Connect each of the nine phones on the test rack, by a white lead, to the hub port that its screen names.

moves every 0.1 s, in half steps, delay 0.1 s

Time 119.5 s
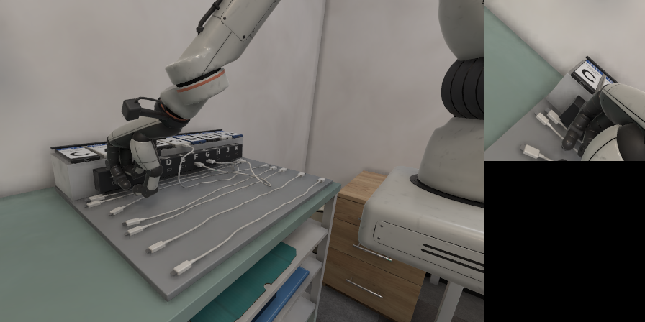C516 R444552367490599506414488549004t524549654i525587657m509562605r486557594l470556584e551416347

R486530488
R486532488
R492528491
R499524496
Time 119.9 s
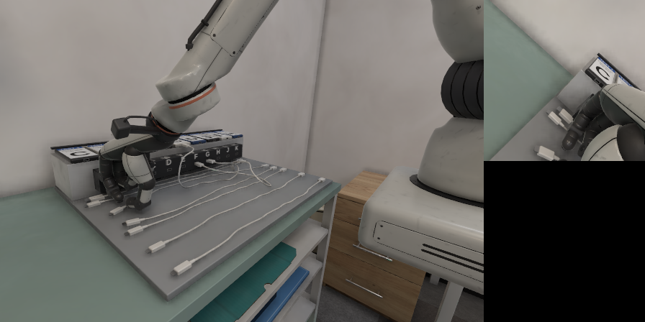C516 R441559365490599506413488548004t524549654i525587657m509562605r486557594l470556584e546420346

R503514500
R503516500
R501516501i500498499r500500499
Rt502503500i501494497m500500497r500501497l500500498
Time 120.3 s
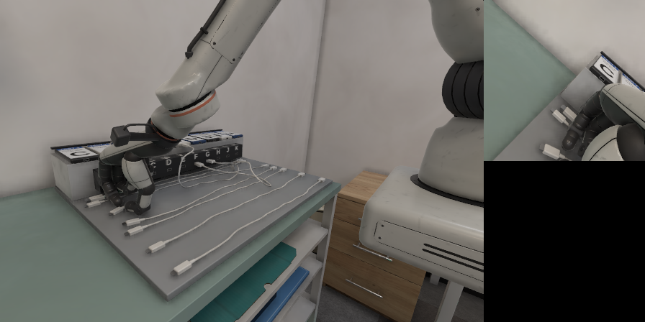C516 R441560364489599506413488548004t523549652i525587657m509562605r486557594l470556584e544421346

Rt502509497i502488494m500499495r500500496l500500496
Rt503516495i503484492r500500496l501500496
Rt503515495i502487493m500500495r500500496l501501496
Rt502512497i501491497m500500495r500500496l501501496
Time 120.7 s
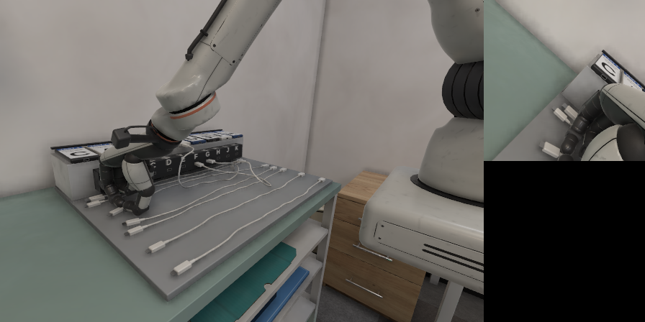C516 R441561364490599506413488548000t524555650i527575651m509561600r486557589l470556580e544421346

Rt503513496i502491496r500500496
Ri502490496m500500496r499501496l500501497
Rt503514495i502489495m500500496r499501496l500501497
Rm500500496r500501496l500501497
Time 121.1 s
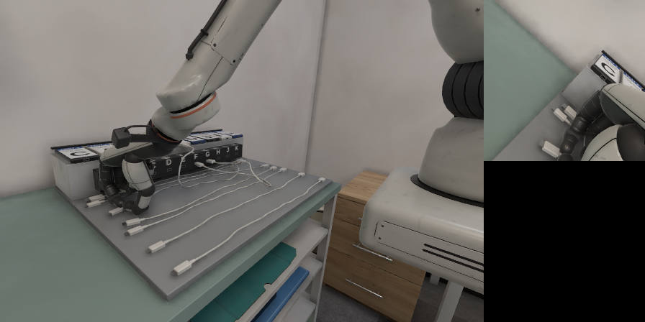C516 R441561364490599506413488548000t524556651i528575653m509561594r486558584l470558576e544421346

Rt503515495i502488495m500501496r500501497l500501497
Ri502488494r500502497
Rt503516494m500502498l500501498
R500510503
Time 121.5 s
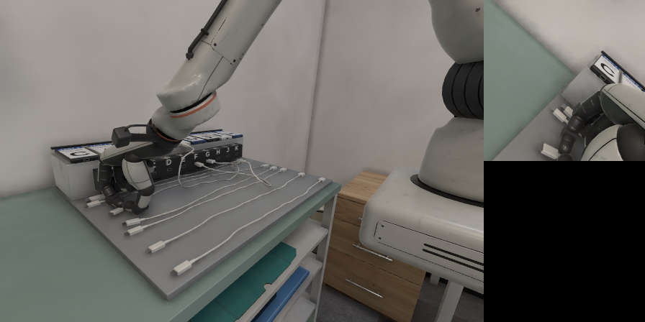C516 R441561364489599506413488548000t523556652i527574654m509563590r486559580l469559573e544421346

R501502504i503488493m500501499r499502499
R501492504
R501482504t504517493i503487493
R504472502t504515493
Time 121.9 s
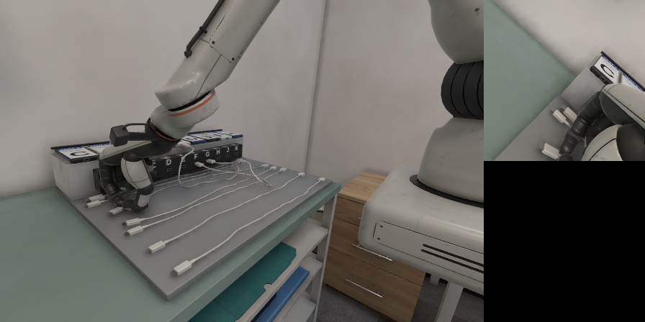C516 R441560364490599506413488548000t523557653i527575655m509564589r486561579l469559572e545421346

R506464497t504511495i502490495m500501499r500501499l500501499
R507462496t503507497i501493497m500501498r500501498
R506476497m500501499r500501499
R503492500t503508497l501500501
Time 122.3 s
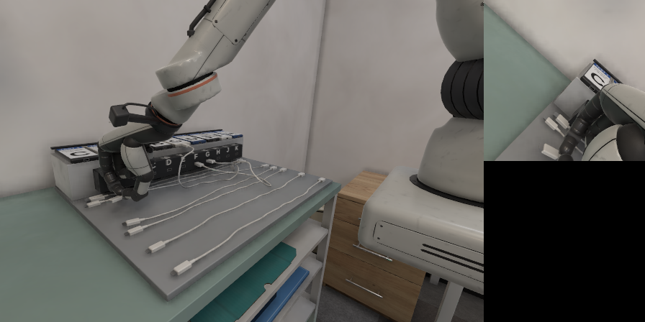C516 R441552364489599507413488548000t522557654i527575656m509565588r486562578l468560571e550417346

Rm500500501
hold
hold
hold
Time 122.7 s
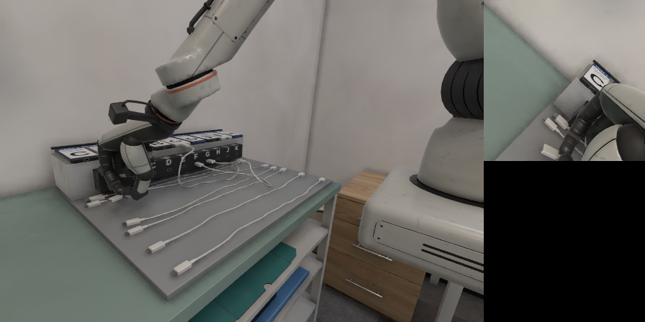C516 R441553364490599506413488548000t522557654i527575656m509564588r486562579l469560572e550417346

hold
hold
R504492502500504500500
R506488503500508500500
R510480505501516501500
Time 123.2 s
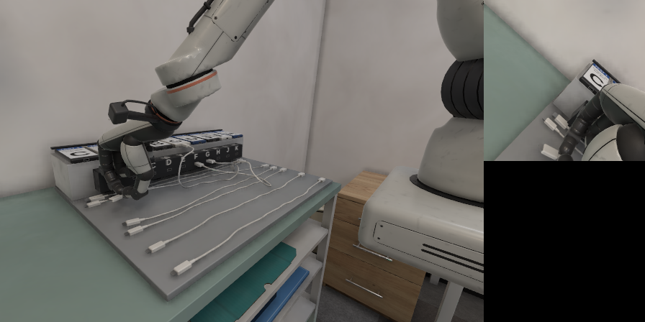C516 R442552364490599507414488549000t522557654i527575656m509564588r486562579l469560572e550417346

R514476509501526501500
R521476516501532499500t503509496i501492496
R526480525500536497500t504511494i502490494
R530484532501538499500t504513493i503488493
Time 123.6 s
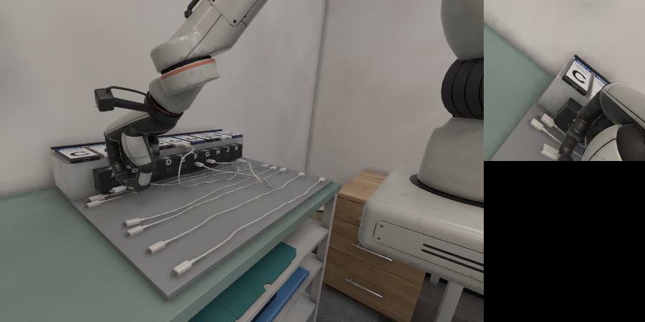C516 R445547367491599509426487566000t522557654i527575656m509564588r486562579l469560572e552415343

R530488538503538497500t504515492i503486492
R530492541503538497500t504517491i502485491
R530492543503538497500t503519489i501483489
R530492543500538497500i503483489
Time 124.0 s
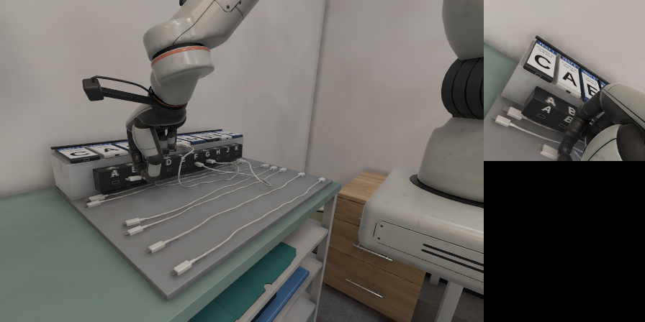C516 R451545375494599512448487584000t523558655i527574656m509565589r486562579l469560572e552415343

R530492543500538497500
R530492543503538497500
R531492542503538497500
R530492543501540499500
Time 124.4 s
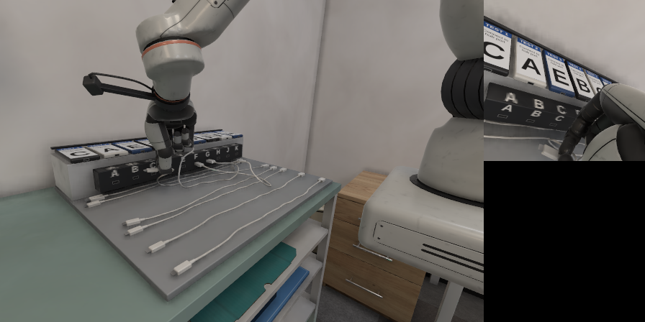C516 R458543385499599513474488596000t522558654i527574656m509565588r486562579l469560572e550417345

R530492543501540499500
R530492543502538496500
R531492545502538496500
R531492545500538497500
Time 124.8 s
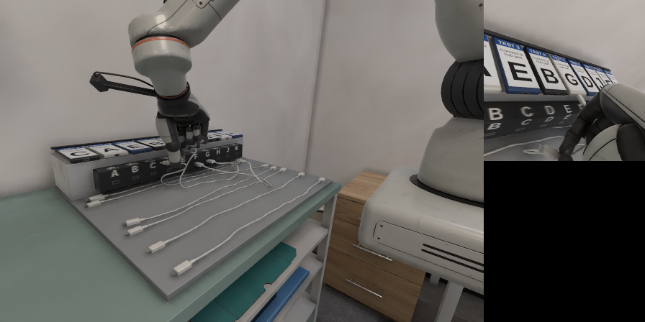C516 R464542394504599512502488599000t522558654i527574656m509565588r486562579l469560572e547419348

R531492545501538499500
R530492543501538499500
R528490545500538497500
R530492543500538497500
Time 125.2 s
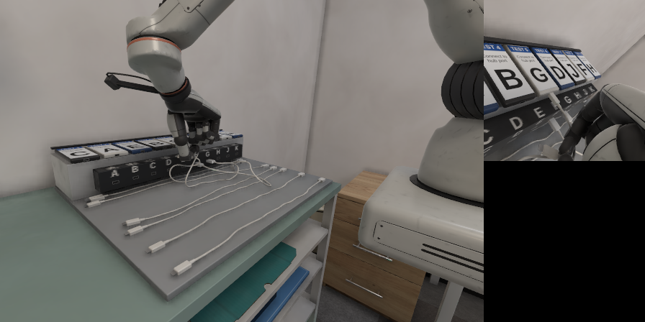C516 R471540403507599510530488594000t522558654i527574656m509565588r486562579l469560572e544422352

R531492545500538497500
R531492545500538497500
R530492543500538497500
R530492543501536499500
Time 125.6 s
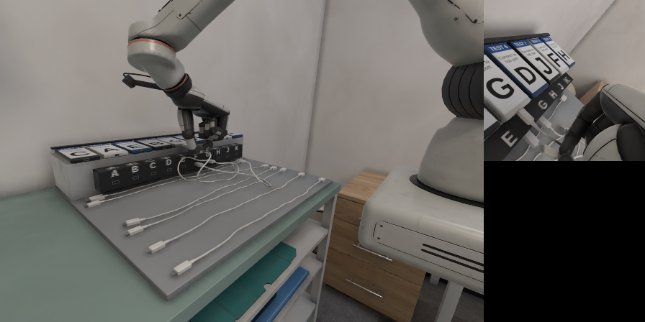C516 R476539411511599507553488584000t522558654i527574656m509565588r486562579l469560572e542425357

R528492545501536499500
R518494546500530497500t505517490i503484490
R506498547499524499500t505518490
R494500544500516500500t505519489i503483489
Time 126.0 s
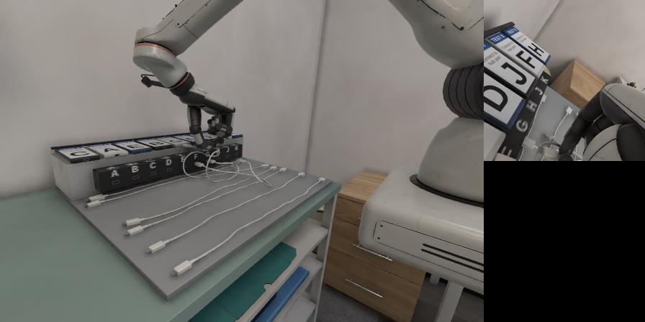C516 R481538422514599504574487566000t523558654i527574656m509565589r486562579l469560572e538431365

R489502538
R488502525500502500500
R491500517
Rt504515492i502486492
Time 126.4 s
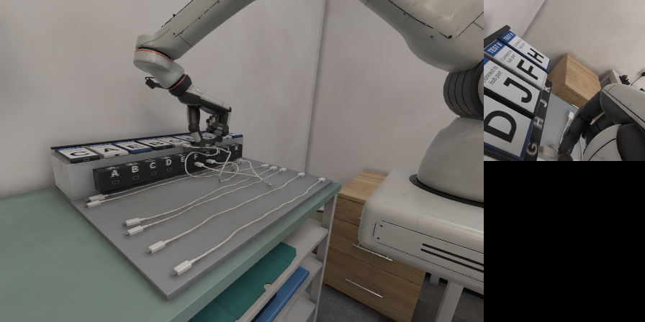C516 R479538429514599502578487561000t523558655i528574656m509565589r486562579l469560572e535436369

Rt503511494i501490494m500500499r500500499l500500499
Rt503509496i501492496
R501498501
Rm500500501l501499501
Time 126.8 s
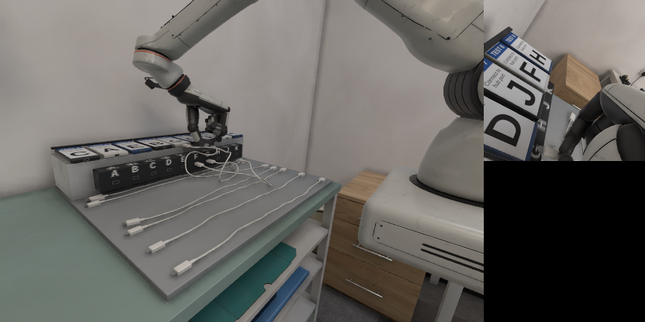C516 R479538429514599503578487561000t522558655i527574657m509565588r486562578l468560571e535436369

hold
hold
R501498501501500499500
R500498506
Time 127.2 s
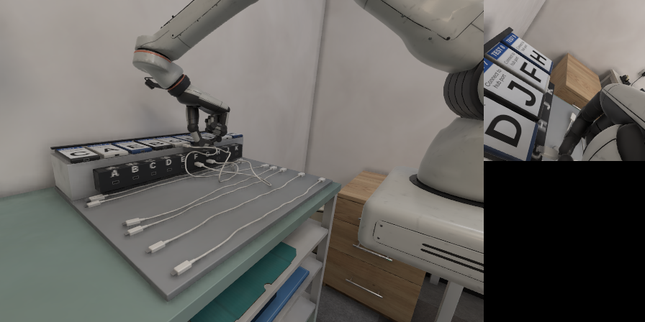C516 R478538430515599503578487561000t522558655i526574657m509564589r486562578l468559572e534436369

R498498507
R500498506
R498498504
R496498507
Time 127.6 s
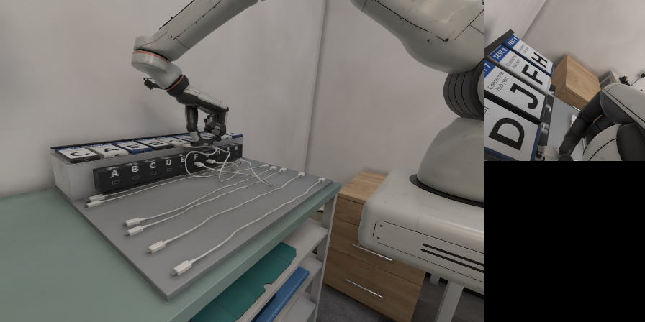C516 R478538431515599503578486561000t522558655i526574657m509564589r486562578l469559572e534438370

R494498505502504496500
R493496504502506493500t504511495i502490495r500500501
R491498503500506494500t504513493i502489493
R493498504502504496500t505515492i503486492
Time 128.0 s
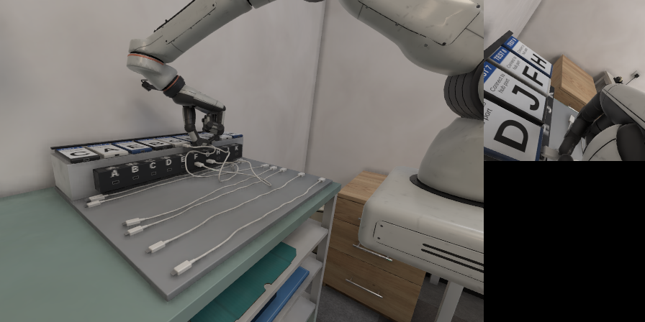C516 R476538431519598503579483558000t522558655i526575657m509564589r486561579l469559572e531443371

R491496508t505517490i503484490
R491496511t506518489i504482489
R490496512t506520488i504480487
R493498510
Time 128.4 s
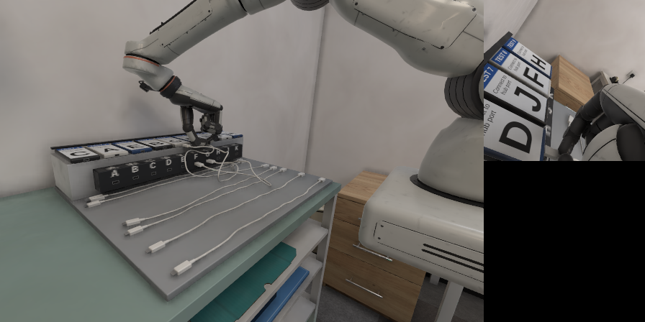C516 R475538432520598503580482557000t521559655i527575657m509565589r486561579l469559572e529445372

R493496510
Rt506520488
hold
hold
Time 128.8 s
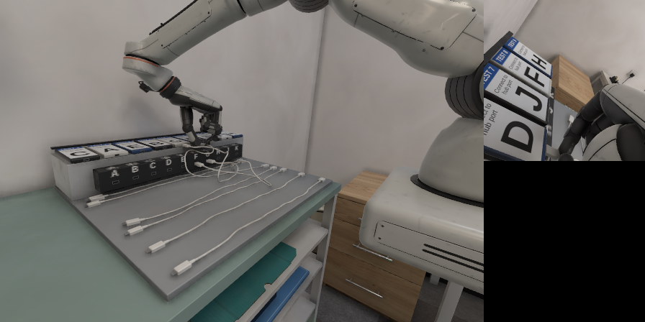C516 R475538432520598503580482557000t521559656i527575658m509565589r486561579l469559572e529446372

hold
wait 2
R498494507
R501494504
Rt505513491i503486490m500498504r500499502l501499502
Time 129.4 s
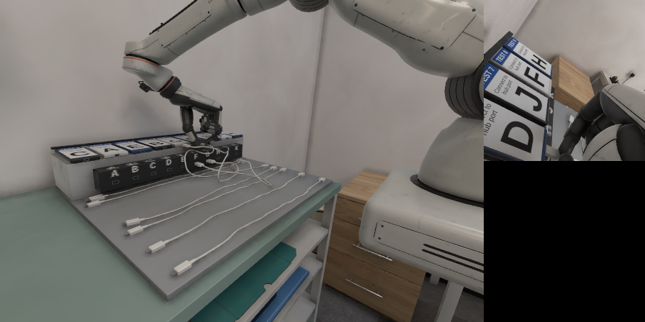C516 R475538432520598503580482557000t521559656i527575658m509565589r486561579l469559572e529445371

R500498503t503500497i500499496m500499508r500498504l501497508
Rt503491499i499508499m500496511r500497512l501498508
Rt503489500i499510500m500499512r500498507l501498509
Rt503489501i498510501
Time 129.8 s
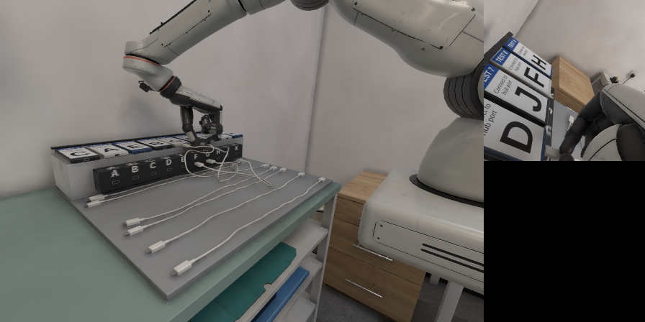C516 R475538432520598504580482558000t522555654i526579656m509561598r486558587l469556580e529445371

Rt503492501i499504500r500500503l501499504
Rt503495501m499501502
Ri500499500
Rr500499502
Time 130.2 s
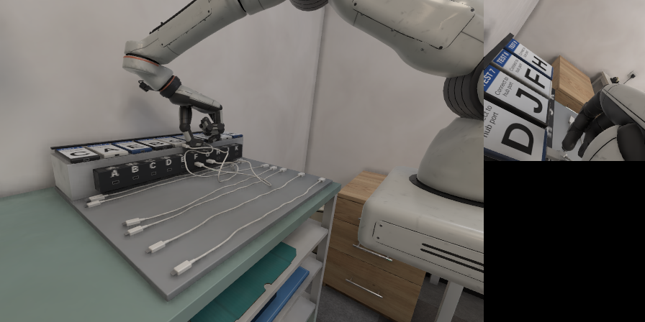C516 R475538432520598504580482558006t525547654i525586656m509562605r486558592l470555585e529445371

R503498500m500500501
R503496500t500499500i500499500r500499502
R504492499
R506484497t499500500
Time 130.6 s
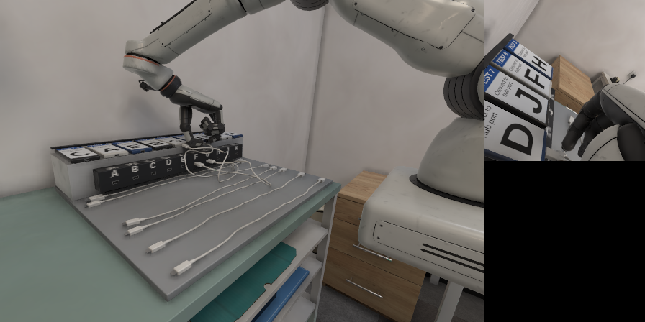C516 R475537432520598503580482558006t526546655i525586657m509562605r486557594l470555585e530444371

R509478495t499502500
R515470489
R522468485500502500500t499502500
R522478485500506500500
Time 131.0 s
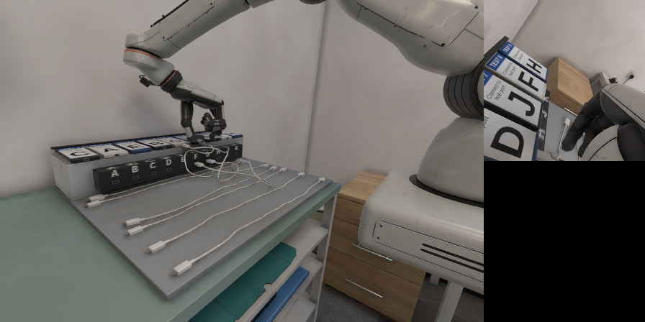C516 R477532431520598504580482558005t525548655i525585657m509562605r486557594l470555585e533439370

R523492487500512500500
R532498481500522500500
R543498476500530500500
R552498471501534501500i501499500
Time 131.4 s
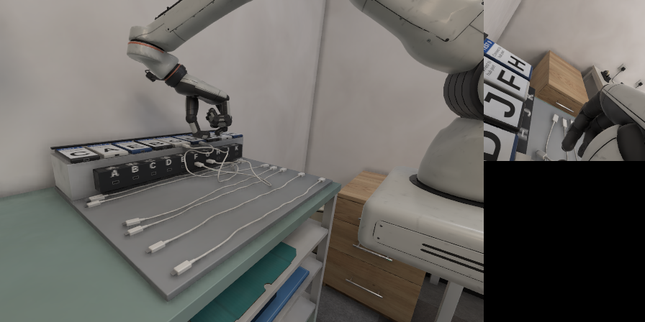C516 R483531427519598502586482547004t524548655i525585657m509562605r486557594l470555585e535436370

R555498468501536501500
R555498468500538500500
R556500472500538500500i499500500
R554504485500538500500
